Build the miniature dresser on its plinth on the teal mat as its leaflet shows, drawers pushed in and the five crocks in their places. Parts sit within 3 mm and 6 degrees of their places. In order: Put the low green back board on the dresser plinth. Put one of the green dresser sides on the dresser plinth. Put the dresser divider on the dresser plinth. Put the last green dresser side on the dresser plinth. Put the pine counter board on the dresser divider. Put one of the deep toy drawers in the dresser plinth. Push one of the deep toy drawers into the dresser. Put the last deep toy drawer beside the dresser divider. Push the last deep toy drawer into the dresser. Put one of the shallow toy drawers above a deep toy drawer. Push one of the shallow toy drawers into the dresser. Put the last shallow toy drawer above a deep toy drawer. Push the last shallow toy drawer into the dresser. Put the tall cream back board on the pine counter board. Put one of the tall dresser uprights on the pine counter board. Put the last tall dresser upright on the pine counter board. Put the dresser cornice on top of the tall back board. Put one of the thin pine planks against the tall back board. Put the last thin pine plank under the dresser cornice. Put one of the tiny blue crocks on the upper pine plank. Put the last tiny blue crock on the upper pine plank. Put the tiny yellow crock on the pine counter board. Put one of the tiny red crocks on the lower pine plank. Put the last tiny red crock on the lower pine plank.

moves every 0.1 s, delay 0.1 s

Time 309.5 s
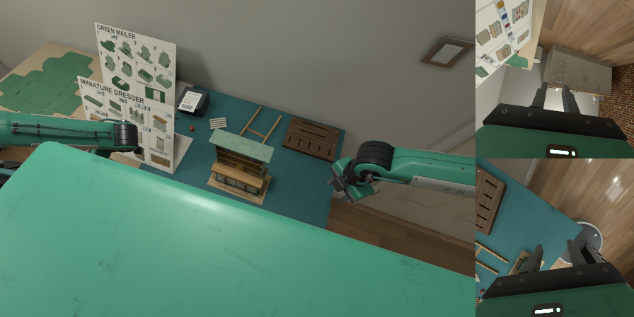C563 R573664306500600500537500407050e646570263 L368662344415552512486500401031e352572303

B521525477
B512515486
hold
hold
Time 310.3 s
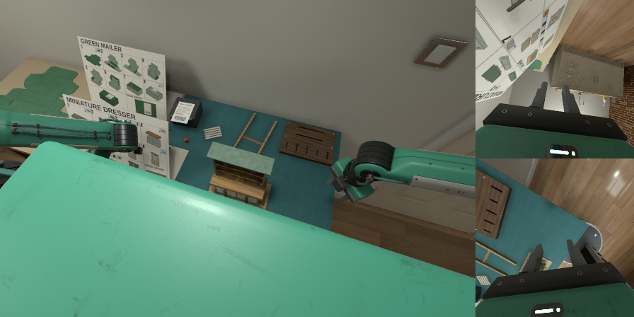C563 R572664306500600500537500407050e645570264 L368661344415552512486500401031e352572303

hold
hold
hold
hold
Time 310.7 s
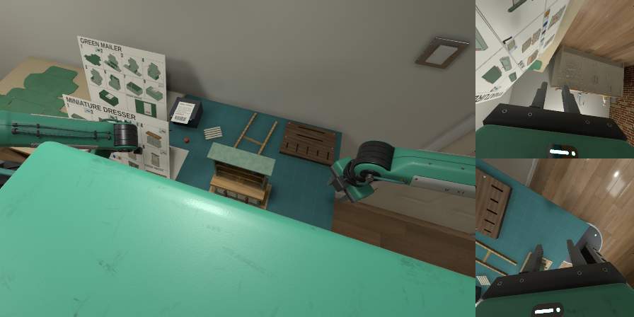C563 R572664306500600500537500407050e645570263 L368661344415552512486500401031e352572303

L503488501500500500509
L507474502
L517462506
L525458509
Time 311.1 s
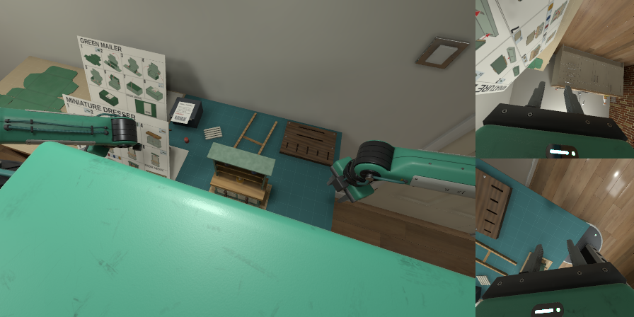C563 R572664306500600500537500407050e646570263 L372652346416552512486500401040e351569302

L523470509
L517485507
L514493505e508505512
L514494505e510497518
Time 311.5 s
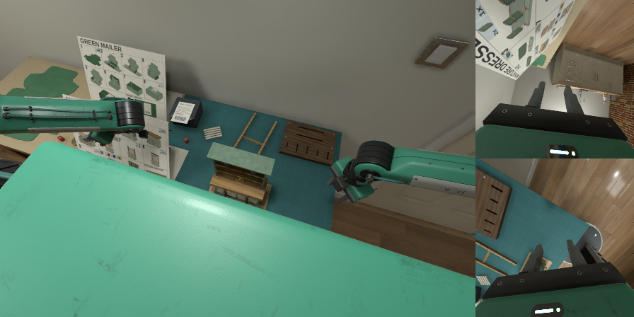C563 R572664306500600500537500407050e645570263 L380643349415552512486500401040e353570306

L514494505e512491522
L515493505e512489522
L514493505e512488521
L520494507e518489527
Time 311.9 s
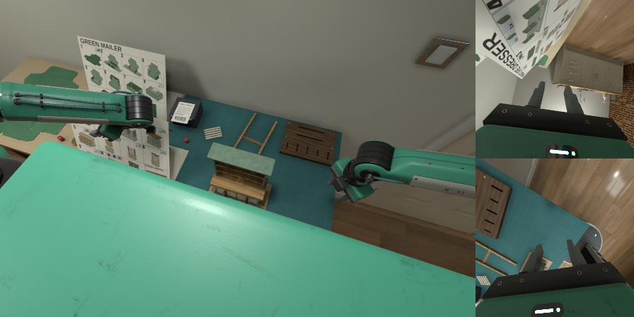C563 R572664306500600500537500407050e645570263 L386641352415552513485500401040e357565315

L536496515e533488543
L552497523e549491554
L559497526e555493552
L560498525e557496545
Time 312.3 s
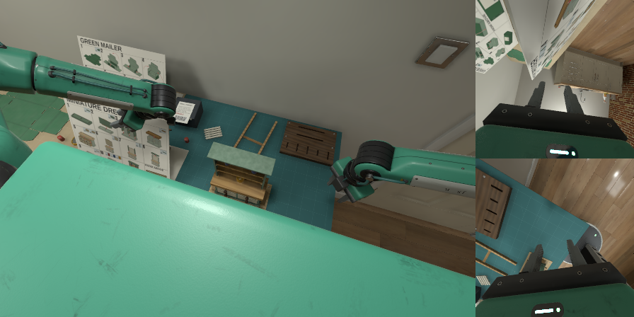C563 R572664306500600500537500407050e645570263 L406639361415551513485500401040e376561335

L559499524e560495540
L557500523e560495534
L557502524e563497529
L555509524e562503523
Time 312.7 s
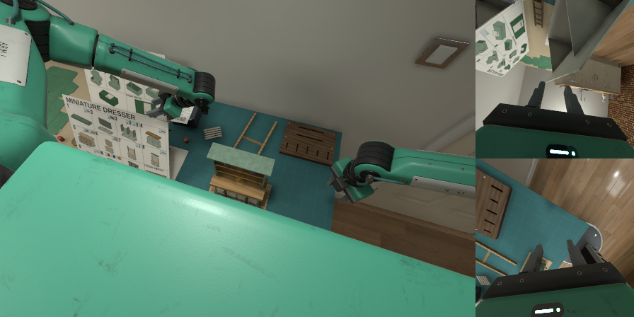C563 R572664306500600500537500407050e645570263 L432640373415551512486500401040e402559350

L548522521
L539535516
L525548511
L514558507
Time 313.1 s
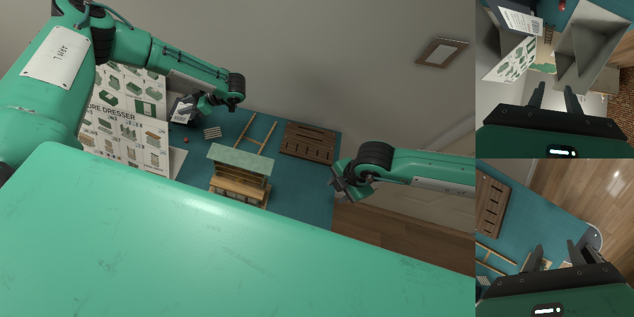C563 R572664306500600500537500407050e645570263 L449655380415551512486500401040e423570355

L506563503e531542494
L503564501e528545489
L502563501e525549484
L501562500e527548481
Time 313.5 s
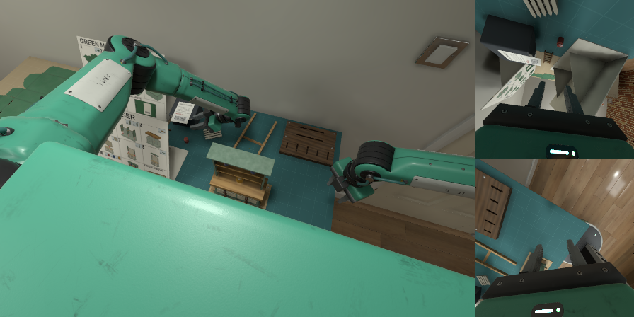C563 R572664306500600500537500407050e645570263 L452683382415551511486500401040e436590350

L499556500e528543480
L499547500e526537479
L498536499e521529481
L497524499
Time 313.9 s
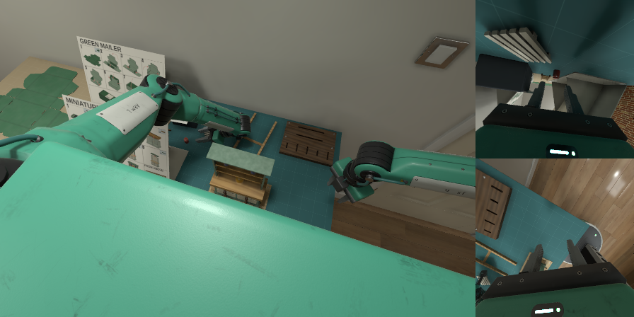C563 R572664306500600500537500407050e645570263 L453704382415551511486500401040e447605342

L497511499
hold
hold
hold
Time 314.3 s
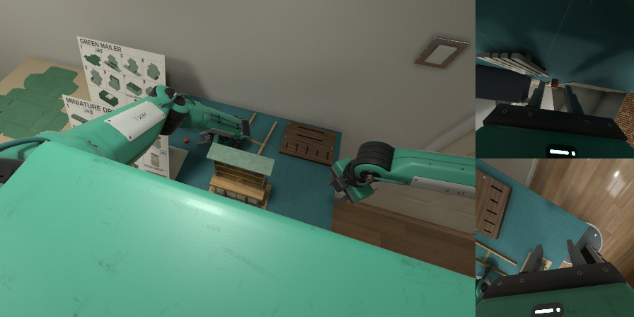C563 R572664306500600500537500407050e645570263 L453707382415552512486500401040e449608340

hold
hold
L497500500
hold
hold
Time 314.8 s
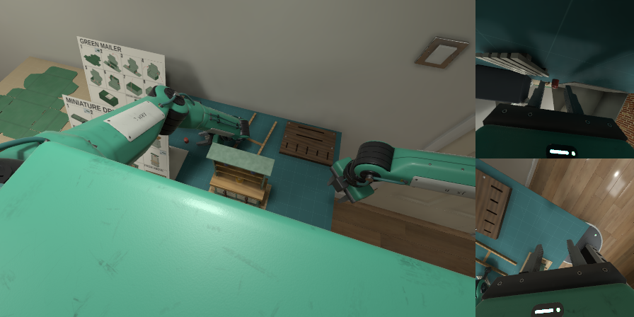C563 R572664306500600500537500407050e645570263 L452707382415552512486500401040e449608340

hold
L488499499
L478500500
L473502501
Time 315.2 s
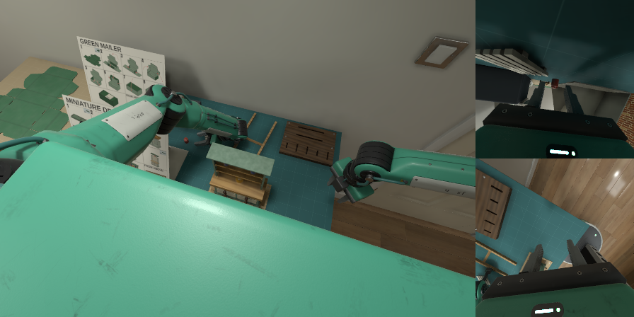C563 R572664306500600500537500407050e644570263 L447707383415552512486500401040e444607341

L474504500500501500500
L477505501
L482506501
L490503500
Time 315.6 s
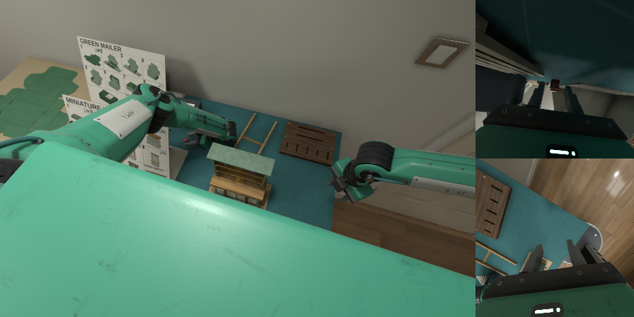C563 R572664306500600500537500407050e645570263 L438710383415552513485500401040e439608341

hold
hold
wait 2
L496499501
L494499501
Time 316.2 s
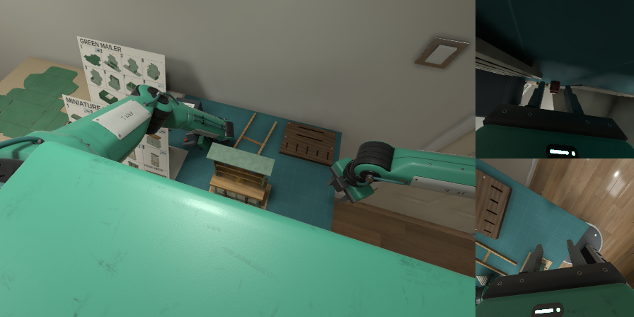C563 R572664306500600500537500407050e645570263 L437710384415551513485500401040e438608341

L495499500
hold
hold
hold
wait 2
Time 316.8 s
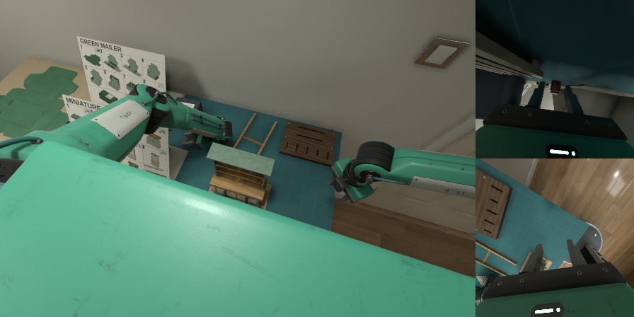C563 R572664306500600500537500407050e645570263 L436710384415552513485500401040e437607341

L500499499
hold
L500499499
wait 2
L500499499501499500460
hold
L499499499500500500500
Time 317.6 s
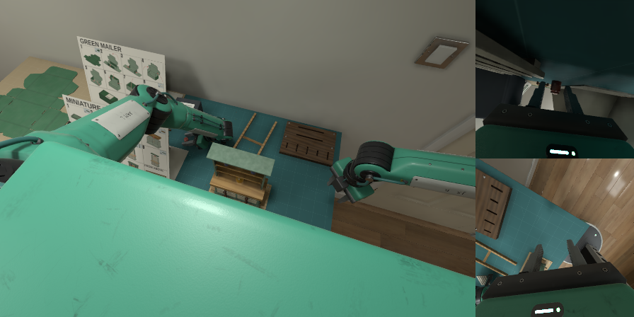C563 R572664306500600500537500407050e645570263 L436710384415551513486501401018e438608341

hold
R501500499 L499497500
R509504496 L500489499
R519510492 L500477499500501500500e490481512
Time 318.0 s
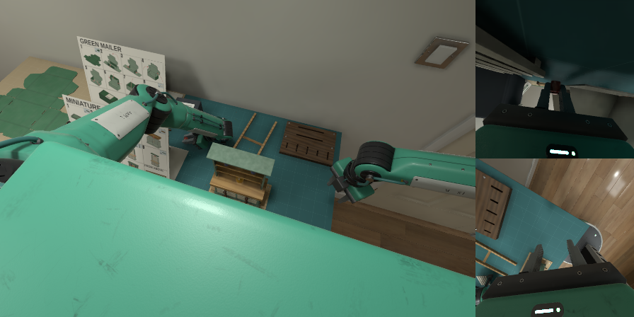C563 R574665305500600500538500407050e646570261 L436708384415551513485500401018e436606342

R532517487 L501462499500502500500e482469517
R542522483 L502450498500504500500e476461518
R546523482 L503441498500508500500e475455518
R543522484 L505437498499513501500
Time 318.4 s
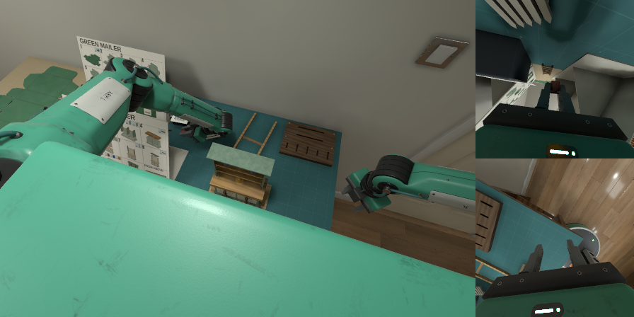C563 R591674299500600500537500407050e651570248 L437688384417552520477501403018e425589350

R533517487 L507436498499517501500
R522511492 L512437497500520501500
R510505496 L522441493500522501500e490456507
L532447488500525501500e503460507
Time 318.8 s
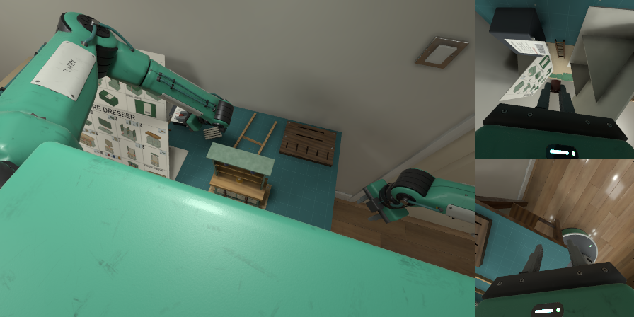C563 R601680296500600500537501407050e653570241 L444661382427552544449501414018e416568354

L544459482500526501500
L553469477500526501500
R500499499 L558478475500526501500
L559483474500525500500
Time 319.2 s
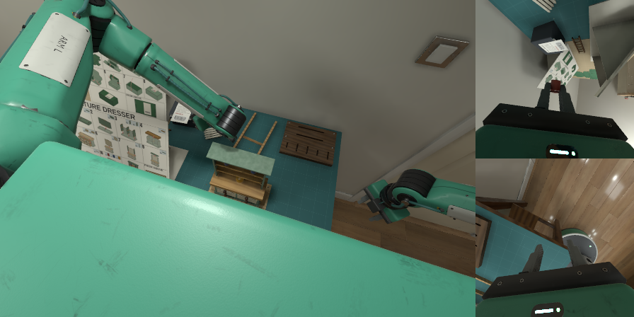C563 R601679296500600500537500407050e653570240 L466646373449551569420500441018e425558357

L559485472500525500500e543492503
L559484472500525500500e545490501
L560485472500524500500e543490500
L559486471500523500500e545491497
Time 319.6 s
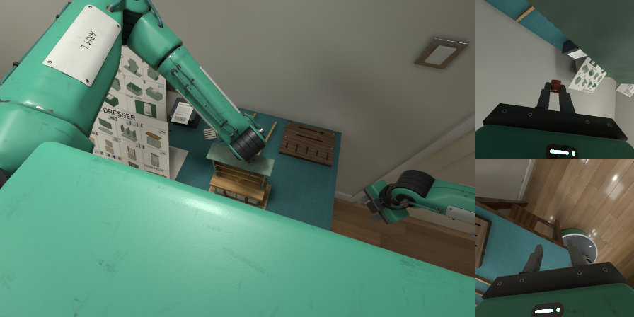C563 R601680296500600500537500407050e653570241 L493640361478551583403500474018e444555357

L559485470500522500500
L559484470500522500500
L559485470500521499500
L558485470500519499500
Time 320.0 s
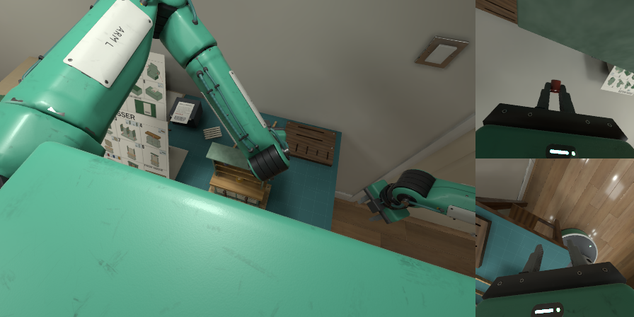C563 R601680296500600500537500407050e653570241 L519633348506551586400500507018e462550354

L555485471500517500500e537490488
L550486473500515500500e534490487
L537490479500510499500e525492490
L524492486500506499500e516495493
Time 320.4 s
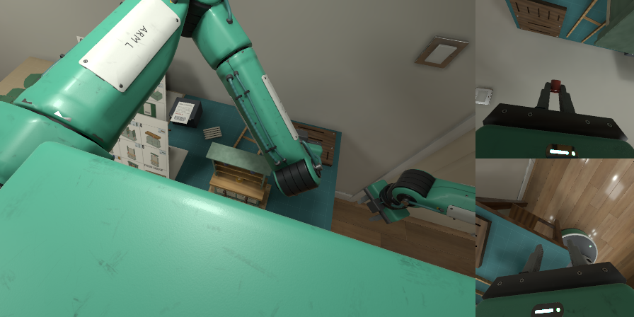C563 R601680296500600500537501407050e652570241 L541628337524551583404500528018e477547349

L511496493e507499497
L502498498500501500500
L498499500
hold
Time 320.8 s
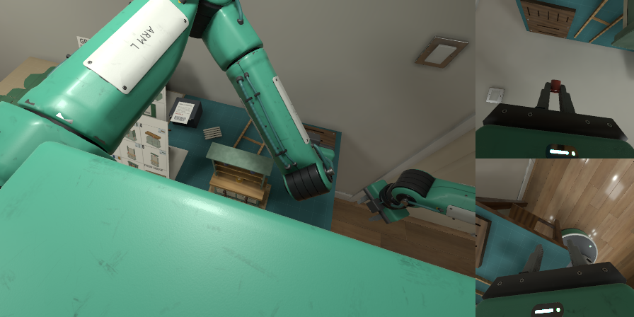C563 R601680296500600500537500407050e653570241 L544627335526551582405500531018e479546348

hold
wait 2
L497499500
hold
L498499499
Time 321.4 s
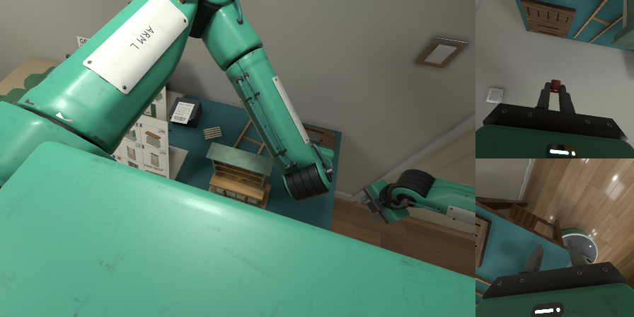C563 R601680296500600500537500407050e652570241 L544627336526551582405500531018e479546349

hold
hold
B498502500
B493509500
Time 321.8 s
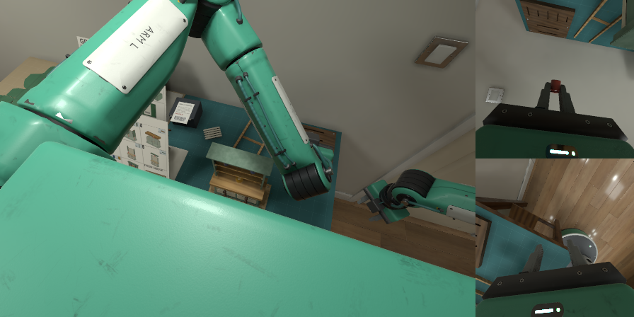C563 R601680296500600500537500407050e652570241 L544627335526551582405500531018e479546348

B485518500
B477527500
R495496498500500499500 B470534500
B465540500
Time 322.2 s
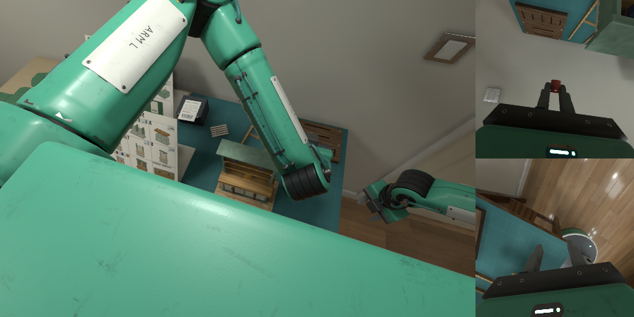C563 R600680295500600500537500407050e651570240 L543627335526551582405500531018e478546348

B461545500
B459548500
L500500500 B459548500
B461546500
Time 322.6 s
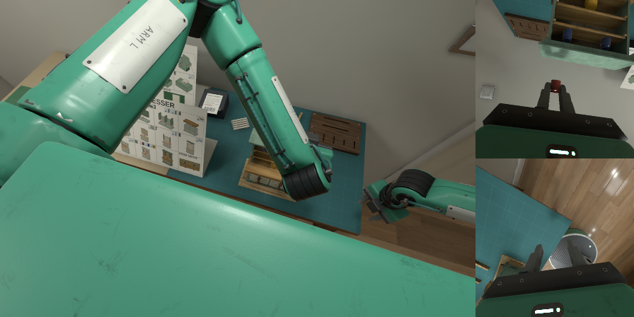C563 R601680296500600500537500407050e653570241 L544627335526551582405500531018e479546349

B464542500
B468537500
B473531500
B480523500
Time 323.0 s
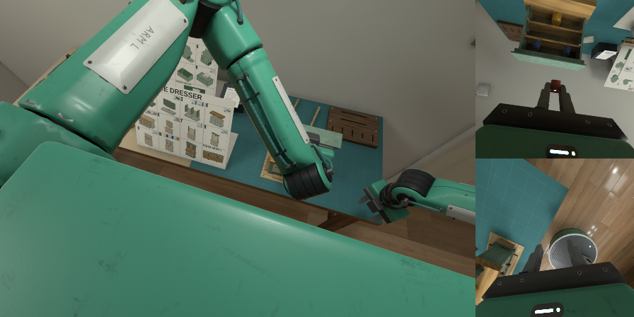C563 R602680296500600500537500407050e655570242 L545627336527551582405500531018e482546350

B488513500
hold
hold
hold
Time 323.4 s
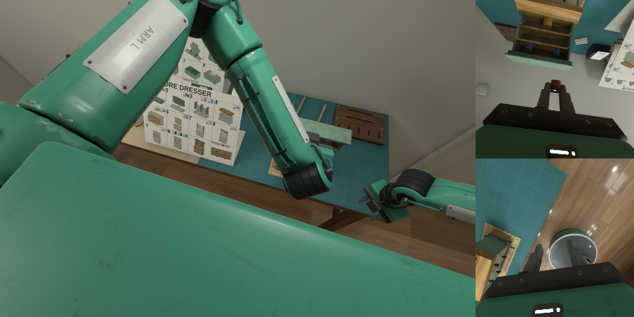C563 R602680296500600500537500407050e653570241 L545627336526551582405500531018e480546349

hold
hold
hold
R498499499
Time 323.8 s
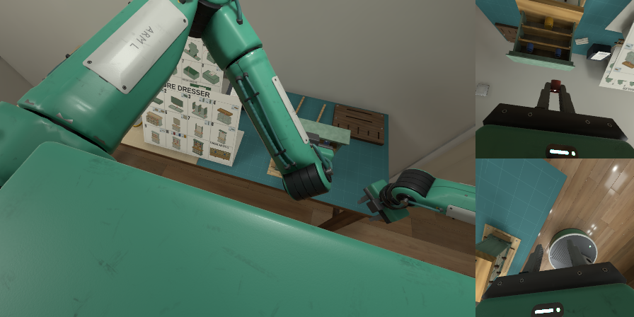C563 R601680296500600500537500407050e653570241 L544627335526551582405500531018e479546349

hold
hold
hold
L498511498
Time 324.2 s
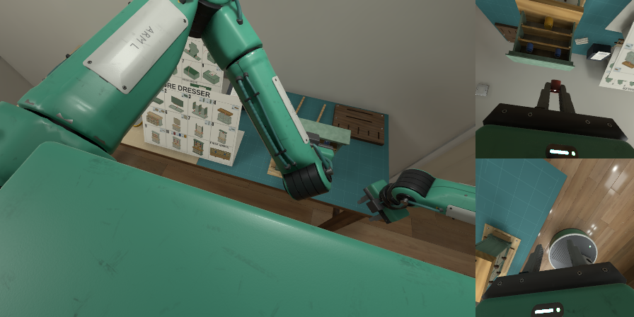C563 R601680296500600500537500407050e652570241 L544627335526551582405500531018e479546348

L497525496
L497540495
L497550494500501500500
L497554494
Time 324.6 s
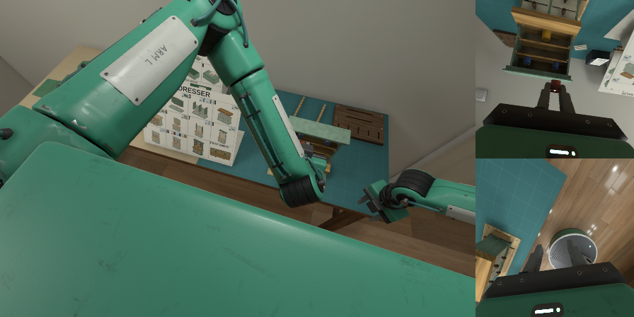C563 R601680296500600500537500407050e652570241 L544644334527551582405500531018e483559347

L498551495e496550495
L500540500499501500500e485546499
L501526508e481534501
L503514515e481521503
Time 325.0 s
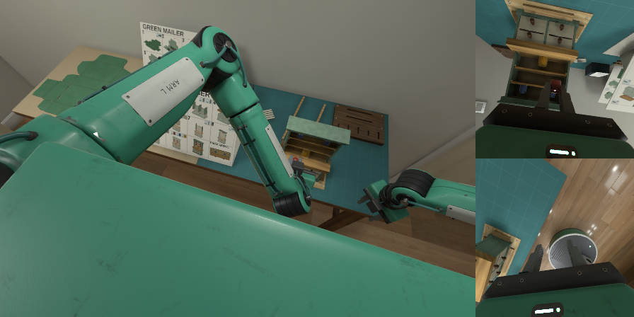C563 R601680296500600500537500407050e652570241 L544662335527552581405500532018e479578345

L504507517e482516503
L503502511
hold
hold
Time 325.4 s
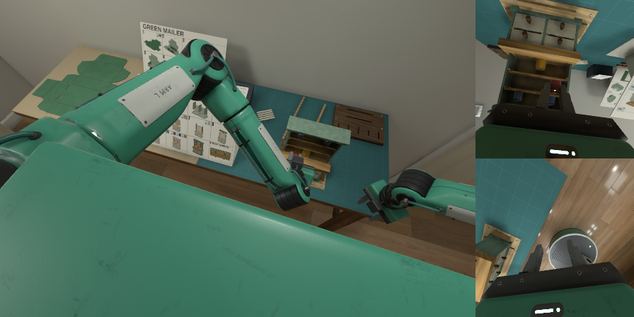C563 R601680296500600500537500407050e653570241 L546664339527552581405500532018e474582346

hold
hold
L501500508
L504500517
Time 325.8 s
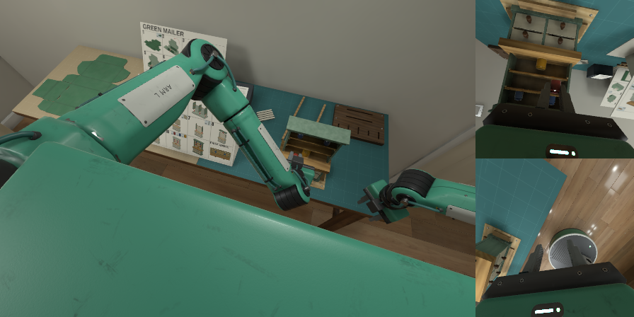C563 R601680296500600500537500407050e652570241 L546664341527552581405500532018e474582346

L506501522e490503503
L506501523e487509502
L505502521e490506502
L504501517500500499500
